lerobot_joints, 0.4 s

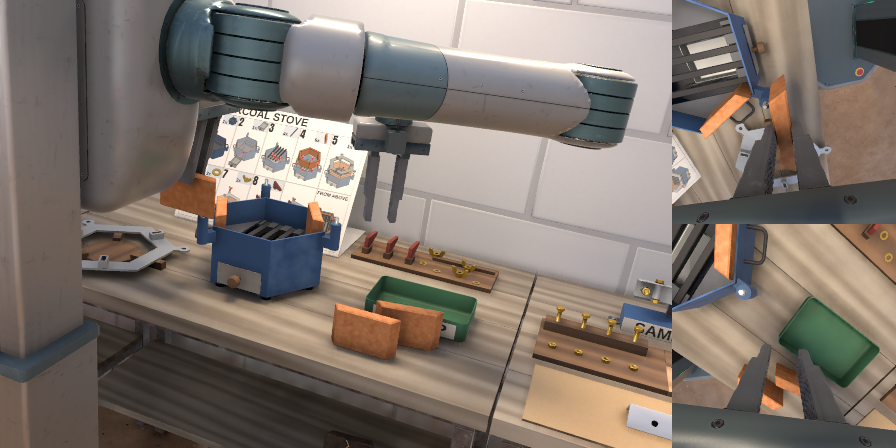R joints 84 64 -88 132 -94 89 38, 446 -311 195, 0 1 -100, 49 -87 -1, 32. L joints 104 2 -101 132 -80 83 32, 326 0 231, 1 21 -98, -100 7 0, 19. Torso joints 749. Base. Camera -647 -620 589, 88 31 -35, 37 -92 11
{"right_j1.pos": 84.0, "right_j2.pos": 64.1, "right_j3.pos": -88.2, "right_j4.pos": 131.9, "right_j5.pos": -94.2, "right_j6.pos": 88.8, "right_j7.pos": 38.3, "right_grip.pos": 25, "left_j1.pos": 104.3, "left_j2.pos": 2.2, "left_j3.pos": -101.5, "left_j4.pos": 131.5, "left_j5.pos": -79.5, "left_j6.pos": 82.6, "left_j7.pos": 31.8, "left_grip.pos": 15, "t1.pos": 749.3, "forward.pos": 0.0, "left.pos": 0.0, "turn_left.pos": 0.0}

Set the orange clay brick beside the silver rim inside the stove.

{"right_j1.pos": 81.5, "right_j2.pos": 81.2, "right_j3.pos": -87.4, "right_j4.pos": 134.4, "right_j5.pos": -95.1, "right_j6.pos": 86.8, "right_j7.pos": 23.7, "right_grip.pos": 25, "left_j1.pos": 103.4, "left_j2.pos": -3.7, "left_j3.pos": -100.7, "left_j4.pos": 114.1, "left_j5.pos": -77.4, "left_j6.pos": 85.0, "left_j7.pos": 24.3, "left_grip.pos": 0, "t1.pos": 749.3, "forward.pos": -0.2, "left.pos": 0.0, "turn_left.pos": 0.0}
